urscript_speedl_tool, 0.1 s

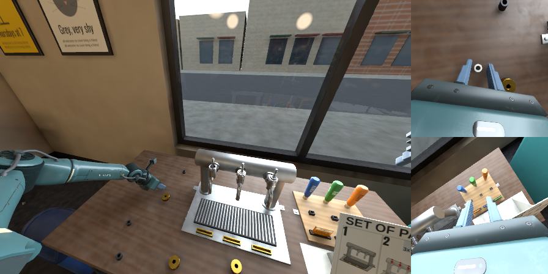R 513 227 255, 31 85 42, 82 -1 -58, 31. L -239 588 498, 29 86 42, 81 1 -58, 34. Base. Head 15 30. Camera 607, 0 51 86, 100 0 0

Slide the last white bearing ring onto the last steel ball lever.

speedl(in_tool([0.000, 0.000, 0.000, 0.00, 0.00, 0.00]), a=5) # right
rq_move(183) # right
speedl(in_tool([-0.004, -0.003, 0.022, 0.00, 0.00, 0.00]), a=5) # left
rq_move(176) # left
set_base([0.000, 0.000, 0.00])
set_head([0.00, 0.00])
